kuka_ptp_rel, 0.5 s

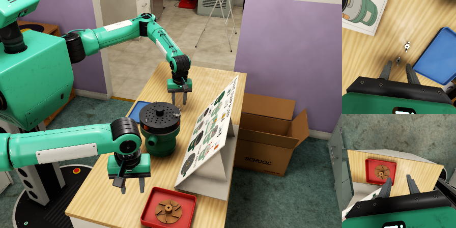R joints 112 33 -109 79 -71 86 -78, 687 -215 179, 1 0 -100, -86 -50 -1, 42. L joints 97 65 -102 105 91 -84 -20, 557 384 51, 0 0 -100, -87 -50 0, 41. Torso joints 603. Base. Camera 1014 -631 873, -34 70 -63, 90 45 1

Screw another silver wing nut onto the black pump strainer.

L: PTP_REL {A1 -0.09, A2 -0.24, A3 0.04, A4 -0.11, A5 -0.01, A6 0.04, A7 0.13}
